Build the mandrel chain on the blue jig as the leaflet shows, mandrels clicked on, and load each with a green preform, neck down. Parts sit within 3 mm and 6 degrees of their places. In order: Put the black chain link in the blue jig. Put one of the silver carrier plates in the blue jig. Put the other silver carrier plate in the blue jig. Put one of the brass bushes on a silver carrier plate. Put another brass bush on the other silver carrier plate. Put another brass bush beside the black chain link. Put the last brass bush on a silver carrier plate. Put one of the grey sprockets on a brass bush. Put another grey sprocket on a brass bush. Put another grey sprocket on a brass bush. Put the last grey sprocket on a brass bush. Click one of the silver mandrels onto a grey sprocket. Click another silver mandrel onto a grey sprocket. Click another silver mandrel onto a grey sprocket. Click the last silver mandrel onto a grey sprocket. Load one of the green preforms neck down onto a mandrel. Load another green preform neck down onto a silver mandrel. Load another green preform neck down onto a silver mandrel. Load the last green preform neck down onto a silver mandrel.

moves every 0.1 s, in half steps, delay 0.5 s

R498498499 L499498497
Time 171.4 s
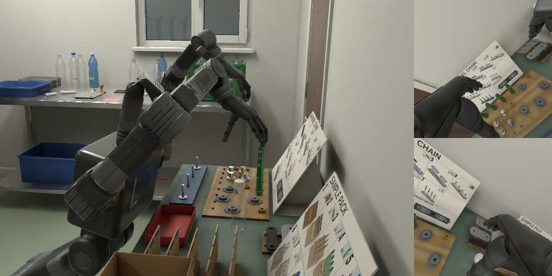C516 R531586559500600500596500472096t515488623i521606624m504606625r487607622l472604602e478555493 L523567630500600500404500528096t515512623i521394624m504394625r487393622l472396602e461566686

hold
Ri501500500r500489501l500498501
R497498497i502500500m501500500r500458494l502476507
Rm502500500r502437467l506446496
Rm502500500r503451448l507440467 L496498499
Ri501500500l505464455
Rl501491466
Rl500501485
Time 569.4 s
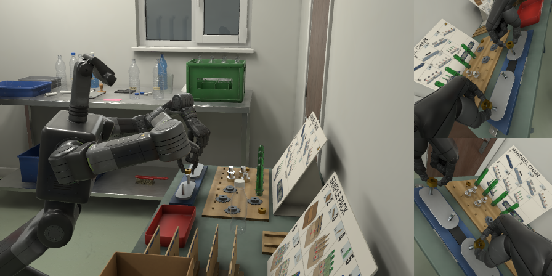C516 R486632620501600499598500522010t515529624i516562625m506545563r490542556l478542551e477581536 L492632670500600500432500573008t516469624i516436625m507455563r490457556l478459551e425621732

R499508497 L498506499
R499508497 L498508499501500498500
R499508497t503514496r500501500 L499508497
R499508497 L499508497
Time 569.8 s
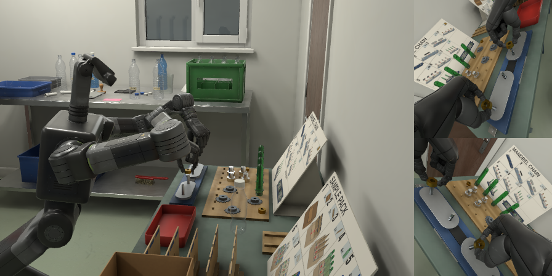C516 R486632620500600499598500522010t515529624i516562625m506545563r490542556l478542551e477581536 L492632671500600500432500574008t516469624i516436625m507455563r490457556l478459551e424621732

R499508497 L497510497
R498508499 L497510497
R498508499 L499508497
R496508499 L498508499
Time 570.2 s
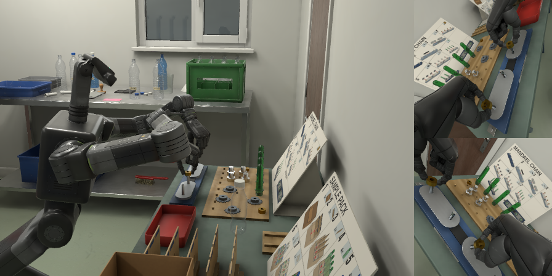C516 R486634620500600499598500522010t515529624i516562625m506545563r490542556l478542551e477582537 L492634671501600500432501574008t516469624i516436625m507455563r490457556l478459551e424622732

R497510497 L498508499
R499510497 L499508497
R499510497 L499508497
R498508499 L498508499
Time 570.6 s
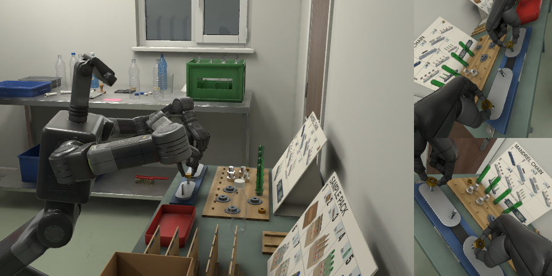C516 R486636620500600499598500522010t516529624i515562625m506545563r490543556l478542551e478584537 L492636671500600500432500574008t516469624i516436625m507455563r490457556l478459551e423623733

R498508499 L498508499
R499508497 L499508497
R499508497 L497508497
R499508497 L497508497
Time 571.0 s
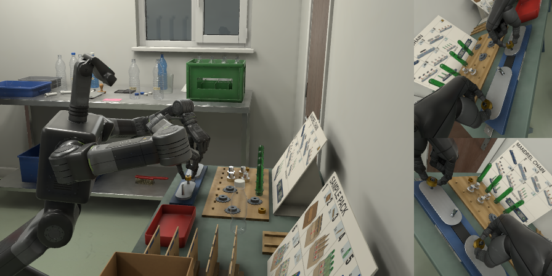C516 R486639620500600499598500522010t516529624i515562625m506545563r490543556l478542551e478585537 L492639671500600500432500574008t516469624i516436625m507455563r490457556l478459551e422624733

R498508499 L498508499
R496506499 L498506499
R499502497 L498502499
R499500497
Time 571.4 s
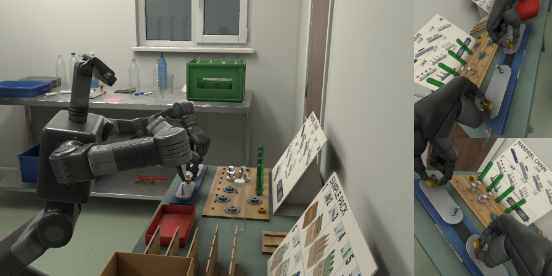C516 R486641620500600499598500522010t516529624i515562625m506545563r490543556l478542551e478586537 L492641671501600500432500574008t516469624i516436625m507455563r490457556l478459551e421624733

hold
hold
Rt501507498i501493498 L499500497t501494499i501508498
R498500499t499500500i500499500 Lt500501500i500501500
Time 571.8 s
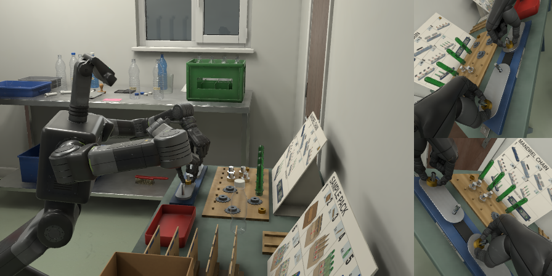C516 R486643620500600499598500522010t516529624i515562625m506545563r490543556l478542551e479587537 L492643671500600500432500574008t516469624i516436625m507455563r490457556l478459551e421625733

Rt500499500i500501500 Li500499500
R499496497t500499500i500502500 L499496497t500501500i500498500
R499474497t501498500i500502500 L499474497t500501500i500498500
R504452493502502501500t500497500i500502500 L503452499t500502500i500497500
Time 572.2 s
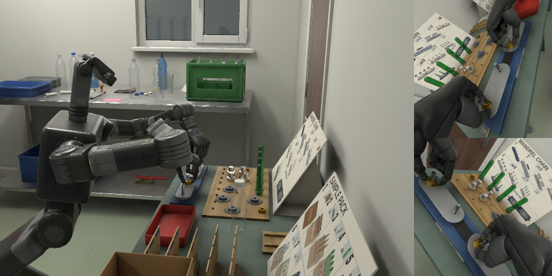C516 R486643620500600499598500522010t516529624i515562625m506545563r490543556l478542551e479587537 L492643671501600500432500574009t516469624i516436625m507455563r490457556l478459551e421625733

R530460471502514501500t500492500i500509500m500499504r500498503l500499501 L523458499500498500500t500509500i500492500m500501504r500501502l500500502
R560484447500526500500t500492500i500510500m500499506r500497504l501498505 L547482498500494500500t500511500i500492500m500501507r500502506l500501503
R583502434500534500500t500494500m500500506r500498506l500499504 L566500497500492500500m500501507r500501505l501502506
R591504428500536500500m500500506l500499503 L576502498500492500500m500500506r500501503e547494470
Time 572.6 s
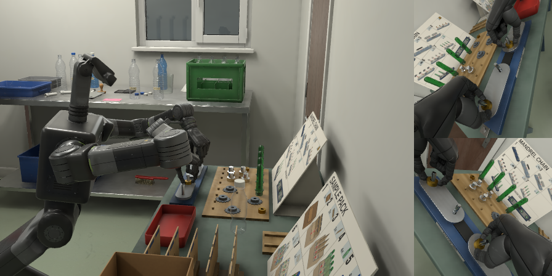C516 R486642620500600499598500522013t516527624i515565625m506545563r490543556l478542551e479587537 L492643671500600500432500574012t516471624i516433626m507455563r490457556l478459551e421625733

R589502427500538500500i500501500m500500505l500500502 L575504500500492500500m500500504r500500502l500500503
R589500427501538498500i500501500r500500502 L575500500501492498500r500500502l500500502
R589502429501538498500m500500502r500500502l501500502 L575500500501492498500m500500502r500500502l500500502
R591502428501538498500r500500502 L575500500501492498500r500500502
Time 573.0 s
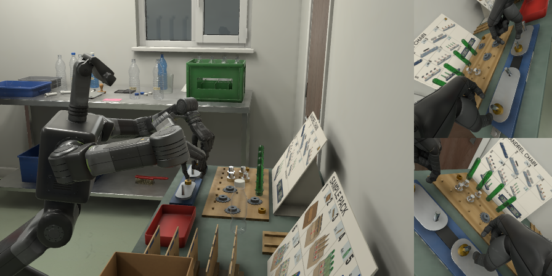C516 R496637611500600500600500507026t516519624i515574625m506544568r490540561l478540555e477585530 L501637671500600500430500571025t515481624i516425626m507457569r490459561l478460555e429623729

R591502428500538500500r500500502l500500502 L575502500501492498500r500500502
R591502428500538500500 L575502500503492499500
R589502427500538500500l500500501 L575502500500492500500r500501501
R587504428499538497500 L571504499500492500500
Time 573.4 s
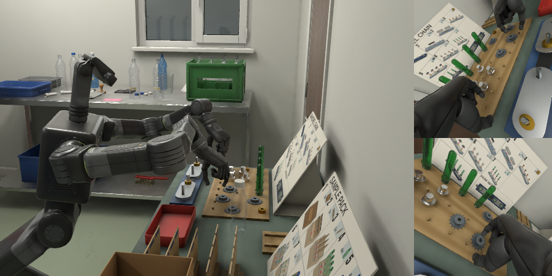C516 R513637599500600500599500483027t516518624i515576625m506544573r490540563l478540557e475587525 L515637671500600500427500568027t515482624i516424626m507457573r490459563l478461558e436622724

R578510438499530497500 L559510499501494498500
R563514450499522497500 L544512501501496498500
R536508471501512498500 L523508501501496498500
R511500491 L506500500
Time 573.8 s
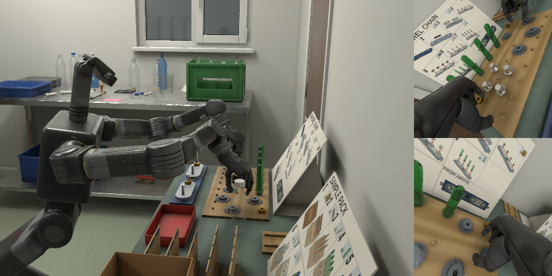C516 R532638584499600501590501457027t516517624i515576625m506544574r490540566l478540559e475589522 L531638672500600500423500564027t515482624i516424626m507457574r490459565l478461559e446620715

hold
hold
hold
hold
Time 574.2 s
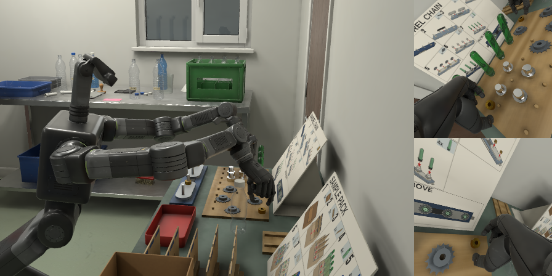C516 R548641572500600500580501440027t516517624i515576625m506544574r490540566l478539559e476591525 L542641672499600500421499561027t515482624i516424626m507457574r490460566l478461559e453617706

hold
R497498501
hold
hold
hold
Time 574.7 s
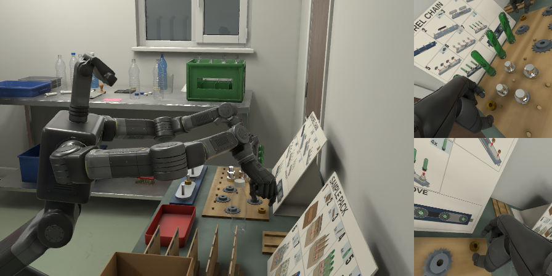C516 R548641572500600501580500440027t516517624i515576625m506544574r490540566l478539559e476592525 L543641672500600500420500560027t515482624i516424626m507457574r490460566l479461559e453617705

R496512499t500505500i500495500 L502512494t499495500i499505500
R496526499 L505526491
R497532497i500496500 L505534491t500495500i500506500
R499526497t499503500i499496500 L501526496t500496500i500506500
R498512499t499503500i499496500 L498514499t500496500i500506500
Rt500503500i500495500 Lt500496500i500506500
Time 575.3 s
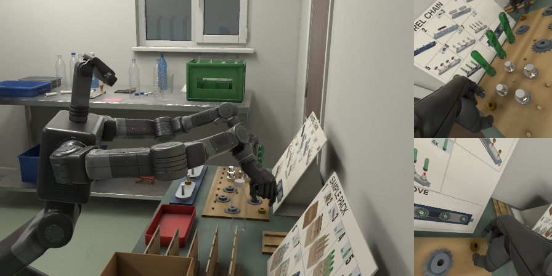C516 R548641572500600501580500440027t516518624i515576625m506544574r490540566l478539559e476592525 L543641672500600500420500560027t515482624i516425626m507457574r490460566l479461559e454617705

Rt500503500i500495500 Lt500496500i500506500
Rt500503500i501495500 Lt500496500i501506500
Rt500503500i501495500 Lt500498500i500502499
Rt500504500i501495500 Lt500495499i501506498m500500499
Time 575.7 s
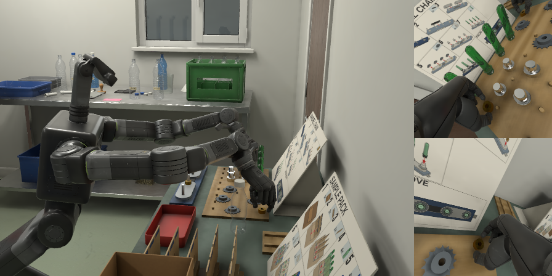C516 R548647572500600501580500440019t515523624i515570625m506544574r490540566l478539559e477595525 L544647670500600500420500560017t515476624i515432626m507457574r490460566l479461559e454620704

Ri499500500 Lt501489497i502511496m500500497r500500497l500500498
Ri500495498 Lt501485496i502515495l501500497
Rt501509498i502489497m500500497r500500497l501500498 Lm500500497r500500497
R498496499t501513496i502485495 L496494499m500500497r500500497l501499498
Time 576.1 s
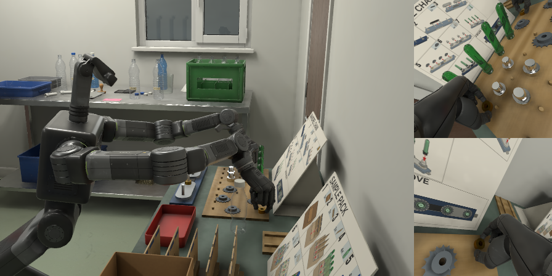C516 R548647572500600501580500440013t515526624i515564626m506544574r490540566l478539559e477595525 L544647670500600500420500560011t515473625i515438626m507457574r490460566l479461559e454620704

R498480499m500500497r500500497l501500497 L496478499m500500497r500500497l500500498
R491462501t501515496i502486496m500500497r500500497 L494458498m500500497r500500497l500500498
R463458512500496500500m500500497l501500498 L481442492500498500500e500472508
R430464522500490500500m500500497r500500497l500500498 L463440484500496500500m500500497r500499497l500499498
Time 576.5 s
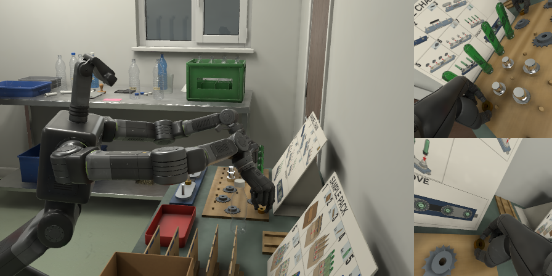C516 R548647572500600501580500440011t515528624i515563626m506544574r490540566l478539559e477595525 L544648670500600500420500560009t515472624i515439625m507456572r490460563l479461557e454620704

R406470532500486500500 L439450475500494500500
R400470534500486500500t501514496m500500497r500501497l500500498 L421468465500492500500m500500497l500499498
R397470535499486502500 L412482460500492500500m500500497r499499499l500499498
R399470536499486502500m500500497r500501498l500501498 L412486460500492500500
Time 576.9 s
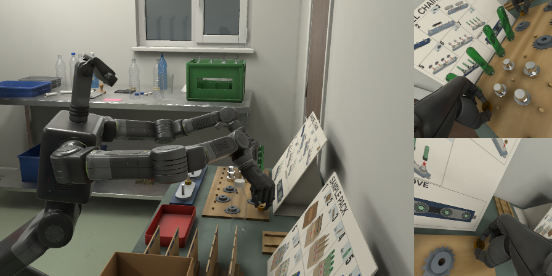C516 R548644572500600501580500440010t515528624i515561625m507544570r490540562l479540556e476593525 L544644670500600500420500560009t515472624i515439625m507456569r490460560l479460555e454619704

R399470536499484502500 L412490460499494502500t502485496m500499498r500499499
R397470535500484500500m500501498r500501499e492472498 L410490460499494502500
R399470536500486500500e491454508 L412490460499492502500
R397472535499486502500r500501499l500501499e485434516 L410488458499492502500r499498499
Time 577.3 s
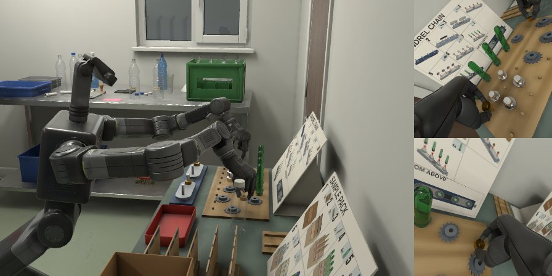C516 R531638578501600501585500447009t515529624i515562626m507544567r490540559l479540554e474589519 L533634665500600500418500557009t515472624i515439625m507456565r490459557l479459552e449617711

R397474535499484502500e485434522 L410490458499492502500
R399484536501484503500e485442527 L414492461499494502500e491496510
R418508529501488503500i503485495r499501499e493458529 L425500466500496500500e493496508
R442526520499492502500e501480530 L441504473500496500500
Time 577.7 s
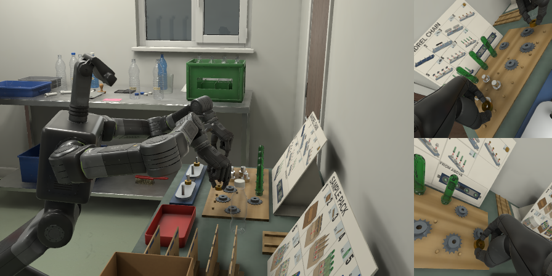C516 R508631586501600501590499457010t515529624i515562626m507545564r490541557l478541552e471582518 L512632656501600500415500552010t515472624i515439625m507455562r490458556l478458551e442620719

R467526511e507498519 L465506483
L488500492
L497498497
hold
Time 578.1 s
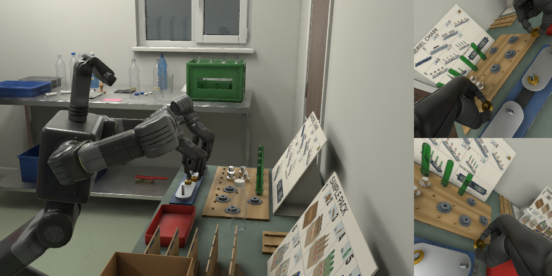C516 R488628593501600501595500467010t515529624i515562626m507545563r490542556l478542551e469570523 L495631648500600500412500547010t515472624i515439625m507455562r490457556l478458551e440619721

hold
R499498497
R499500496 L501500498
R499502496 L503504497
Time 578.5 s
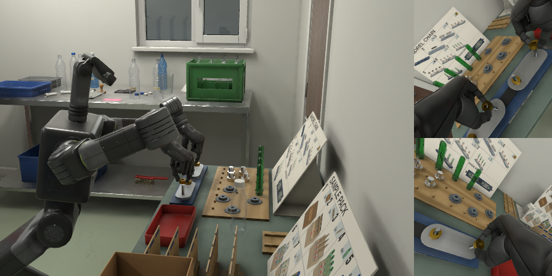C516 R482632595500600500595500470010t515529624i517562626m507545563r489543556l478542551e469569526 L489632645500600500411500546010t515472624i515439625m507455562r490457556l478458551e440620721

R499506496 L501506496
R499508497 L498508499
R496510499 L498508499
R496508499 L498510499
R498508499 L498508499
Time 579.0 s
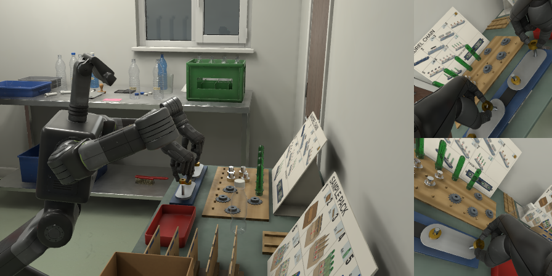C516 R482632595500600500595500470010t515529624i517562626m507545563r489543556l478542551e469570525 L489632645500600500411500546010t515472624i515439625m507455562r490457556l478458551e440620721

R498510499 L498508499
R498510499 L498508499
R498508499 L496510499
R498508499 L496508499
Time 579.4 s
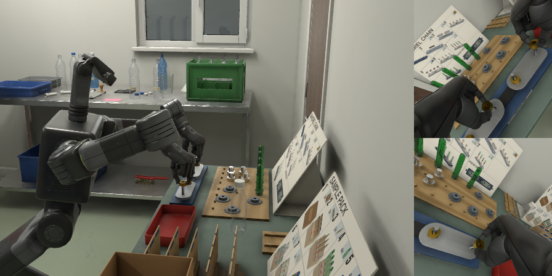C516 R482634594500600500595500470010t515529624i517562626m507545563r489543556l478542551e470571525 L489634645500600500411500546010t515472624i515439625m507455562r490457556l478458551e439621721

R498510499 L498508499
R498510499 L498510499
R498508499 L498510499
R498508499 L498508499
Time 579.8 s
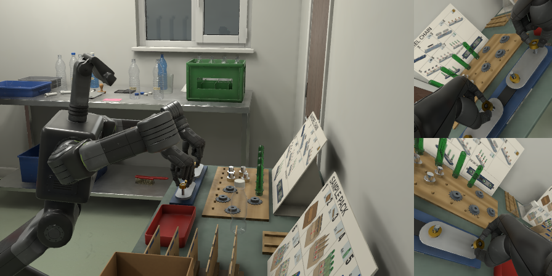C516 R482636594500600500595500470010t515529624i517562626m507545563r489543556l478542551e470572526 L489636645500600500411500546010t516472624i515439625m507455562r490457556l478458551e439622721

R498508499 L498508499
R498510499t502514496i501485495 L498510499
R498510499 L498510499
R498510499 L498508499
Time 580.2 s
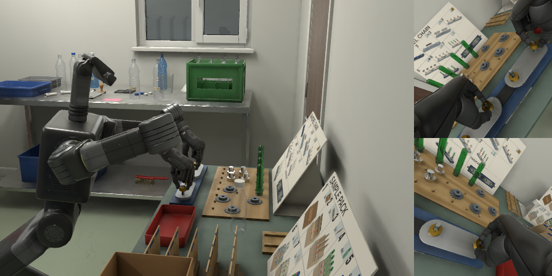C516 R482639594500600500595500470010t515529624i517562626m507545563r489543556l478542551e471573526 L489638645500600500411500546010t516471624i515439625m507455562r490457556l478458551e438623722

R496506499 L498506499
hold
hold
hold
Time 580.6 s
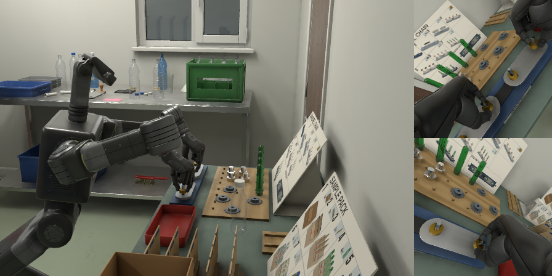C516 R482641594500600500595500470010t516529624i516562626m507545563r489543556l478542551e472575527 L489641645500600500411500546010t516471624i515439625m507455562r490457556l478458551e437625722

R498500499t500507499i501492498 L498500499t500493498i501507498
Rt499500500i500499500 Lt500501500i500501500
Rt500499500i500501500 Li500499500
R499496497t500499500i500501500 L498496499t500501500i500499500
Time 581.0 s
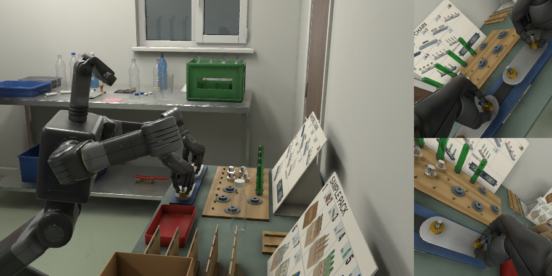C516 R482642594500600500595500470010t516529624i515562626m507545563r489543556l478542551e472575527 L489643645500600500411500546010t516471624i515439625m507455562r490457556l478458551e437625722

R499476497t500498500i500502500 L499474497t500502500i500498500
R501452498t500497500i500502500 L501450496t500503500i500498500
R513448491t500492500i500509500m500498503r500499504l500499503 L510448488t500508500i500491500m500501504r500502504l500501503
R526460485i500510499m500499503r500499503 L521462479i500490500m500501506r500501503
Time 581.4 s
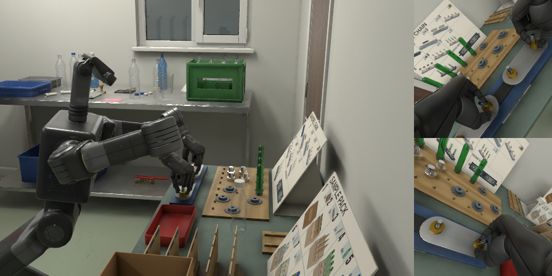C516 R482642594500600500595500470011t516528624i515562626m507545563r489543556l478542551e472575527 L489643645500600500411500546011t515472624i515438626m507455562r490457556l478458551e436626722

R533472481t499496500i500507499m500498507r500498506l501498506 L529472475t500504500m499500507r500502507l501502506
R528478484m500499507r500499504l501499503 L525478479m499500506r500500504
R516486490m499500506l500500503 L512484487m500500505r500500504l500500503
Rm499501504r500500502l500500502 L502492494m500500504r500500502l500500502
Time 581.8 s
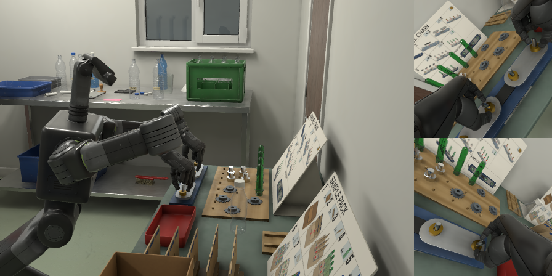C516 R483637594500600500595500470016t516525624i515566626m507545563r489543556l478542551e470572525 L490637645500600500411500546016t515475624i515435626m507455563r490457556l478458551e440622720

Rr500500502 Lr500500502
Rr500500502 Lm500500501
Rr500500502l501500501 Lr500501501l501500501
R498498499 Lt500501500i500499500
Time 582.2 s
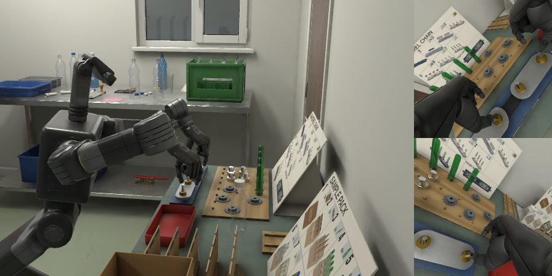C516 R489631591499600500595501470024t515519624i515574625m507543571r490541562l478540556e468572520 L495632641500600500411500546025t515481624i515425626m506456571r490459563l479461557e445620716

Lt499507501i499491501
Rr500500501 Lt499518501i499480500
Lt500526499i500474498r500500501
Lt501523497i501480497
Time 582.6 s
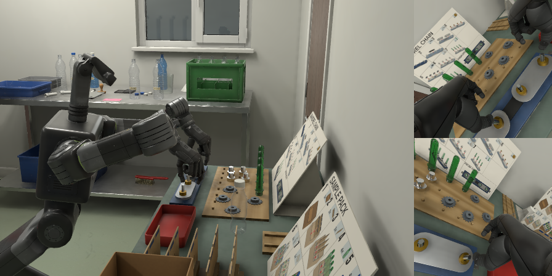C516 R489631591500600500595500470025t515519624i515575625m506543574r490541565l478539559e468572520 L495631640500600500411500546025t515481624i515425626m506456574r490459565l478461559e445620715

hold
Lt500506499
hold
hold
hold
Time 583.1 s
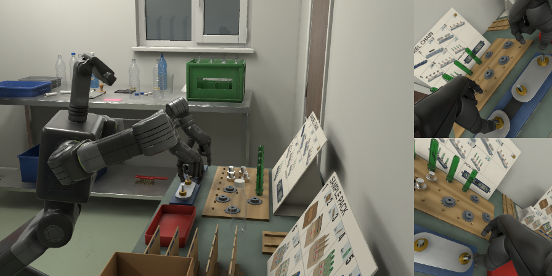C516 R489631591500600500595500470025t515519624i515575625m506543574r490540566l479539559e468572520 L495631640500600500411500546059t515503625i515401625m506456574r490460566l479461559e445620716

Rt500498500i500503501
Rt499489502i499512502
Rt500478501i500522501
Rt500474498i500525497
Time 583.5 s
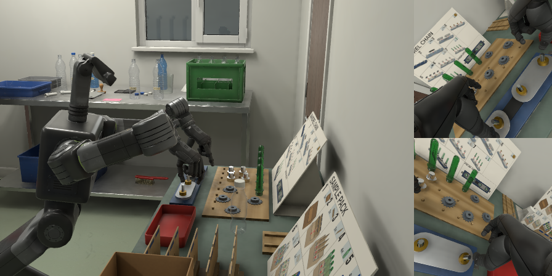C516 R489631591500600500595500470025t515519624i515575625m506543574r490540566l479539559e468572520 L495631640500600500411500546072t515512623i515395624m506456574r490460566l479461559e445620716

Rt501480497
Ri500507498
Rt500496499
hold
hold
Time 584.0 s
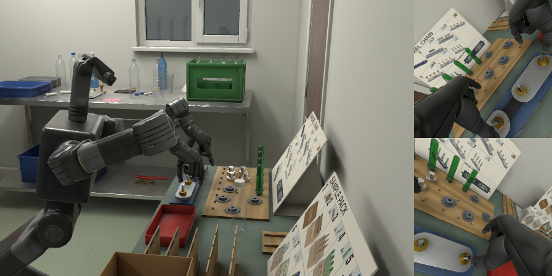C516 R489631591500600500595500470044t514507626i515589627m506544574r490540566l479539559e468572520 L495631640500600500411500546072t515512623i515395624m506456574r490460566l479461559e445620716

hold
hold
hold
hold
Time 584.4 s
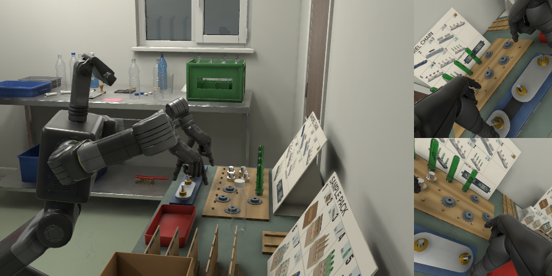C516 R489631591500600500595500470071t515488623i515604624m506544574r490540566l479539559e468572520 L495631640500600500411500546072t515512623i515395624m506456574r490460566l479461559e445620716

hold
R510502495500494500500t500504501i500496501 L509500492t500492502i500510502
R523506488500488500500t500509501i500491501 L520502483t500486501i500515501
R536510480500484500500t500512501i500488501 L529504473t500486500i500516496
R541512477501482498500t500512500i500487495e487518460 L537506469t500490496i500512489
R543514476501480498500t500511494i500487489e485518460 L540506466t500491491i500510484
R548514475501478498500t500512487i501489484 L542508465t501489484i500503492
R548514475500478500500t500510484i500497492 L545506464t501492489i500501497
R548516475500480500500t500504491i501498494 L545510464t499498501i501505497m500500499r500500499l500500499
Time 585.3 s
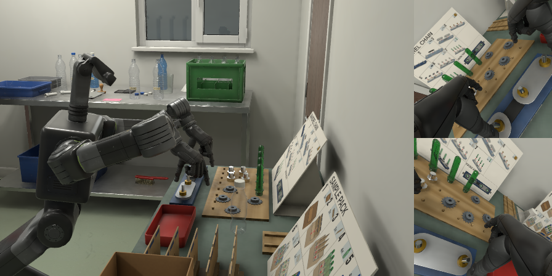C516 R491632590500600500596500473064t515492624i515600625m506544574r490540566l479539559e468573518 L497632639500600500411500546059t515504625i515405625m506456574r490460566l479461559e446620714

R548514475501480498500t500502498i500499500 L545508464t499502502i500502497m500500501r500501500l500501500
R548514475501478498500t500504500i500495499m500500499r500500499l500500499 L545508464t499500499i500500501m500500501r500501500
R547512477501478498500t500501500i500499500m501500500r501500500l500499500 L544508465t500495496i500502502m500500499r500500499l500500499
R547514477500480500500t500503499i501496498m500500498r500500499l500500499 L542514467t500491497i500506500m500500497r500500497l501500497
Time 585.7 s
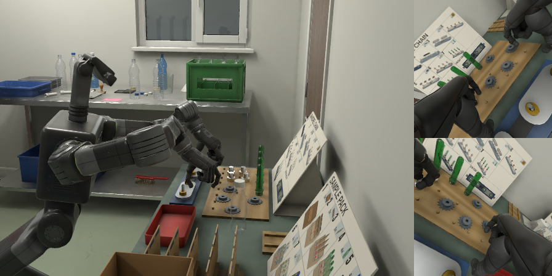C516 R502635584500600500599500489035t515511615i516580611m506544574r490540566l479539559e464579508 L507634631500600500411500546034t516487612i515419611m506456574r490460566l479461559e453620705

R544514478500480500500t500506499i501494498m500500497r500500497l501500497 L536524471t501492498i501507498m500500497l501499497
R543516478500480500500t501507499i501494498m500500497 L528532477t500495499m500500497r500500497l501499497
R534518483501484498500t500497498i499505500m500500502r500500502l500500502 L516534488t500505497i499495498m500500502r500500502l500500502
R524518489501490498500r500500502l500500502 L508530496t500507498i499493499m500500503r500499503
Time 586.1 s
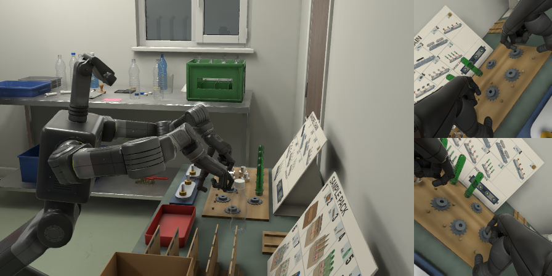C516 R511638580500600500600500503031t515515610i516578610m506544574r490540566l479539559e462583503 L515636625500600500411500546033t515487612i516422609m506456575r490460566l479461559e457619698

R512510495501494498500r500500502l500500502 L500516500t500506499i499494500
Rt500498500r500500501l500500501 L497504501l500500501
Lr500500501l500500501
hold
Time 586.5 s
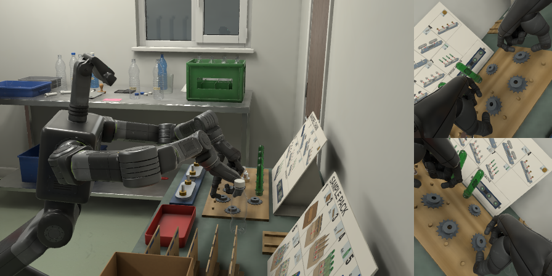C516 R521642575500600500599500517022t516521609i517572607m506544571r490540563l479539556e461587500 L523641618500600500411500546021t516478609i517429608m506456571r490460563l479461556e460620690

hold
hold
hold
R497496503
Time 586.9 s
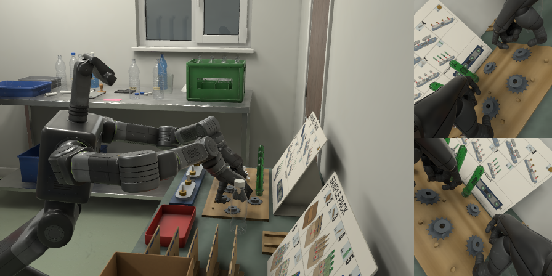C516 R525645573500600500597500522031t516516607i516579608m506544574r490540566l478539559e461589499 L524645618500600500411500546031t516484607i516421608m506456574r490459566l479461559e460623690

L497496503
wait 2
L499498502
hold
R497506501t501504499i501495500 L497506501t501496499i501505500
R497520501 L497520501
R497532501 L497532501
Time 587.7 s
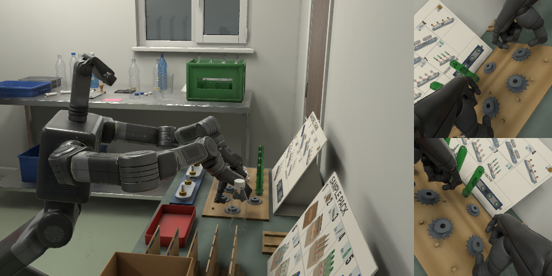C516 R524645573500600501597499522031t516515607i516579608m506544574r490540566l478539559e461589499 L524645618500600500411500546031t516485607i516421608m506456574r490460566l478461560e460623690

R497530501t500504500i500495500 L499530502t500496500i500506500
R497520501i500495500 L497522501e497506503
R497508501t500503500i500495500 Li501506500
Ri501494500 Lt501498500i501506500
Rt501502500i501495500 Li501505500
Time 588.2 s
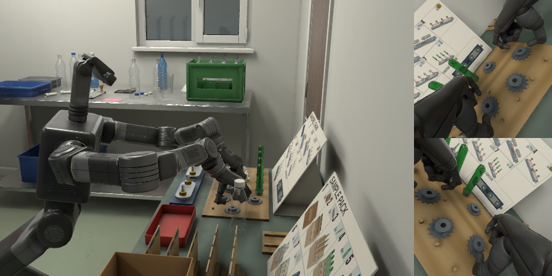C516 R524648573500600500597499522025t516519607i517575608m506544574r490540566l478539559e461591499 L525648618500600500411500546025t516481606i517426608m506456574r490460566l478461560e459625690

Rt501503500i500499500 Lt501496500i500500499
Lt500500499i500501499
Rt500502499i501496498r500500499 Lt500497499i501505498m500500499r500500499l501500499
Rt500504498i501492497m500500497r500500497l501500497 Lt500495498i501509497m500500497r500500497l501500497
